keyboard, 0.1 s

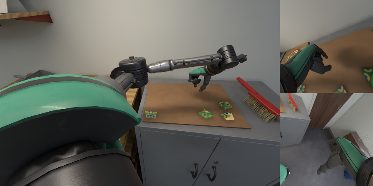R 397 153 -206, 0 100 -1, 87 0 50, 96, tips 15 -12 123, 21 106 124, 4 106 125, -13 107 122, -28 104 102. L 276 367 511, -1 100 0, 28 0 -96, 15, tips 15 -26 125, 15 -68 126, 7 -44 74, -10 -40 66, -21 -39 60. Base. Head 60 35. Camera 1358, -4 60 80, 100 7 0

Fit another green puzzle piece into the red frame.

L> d22 s10 e2
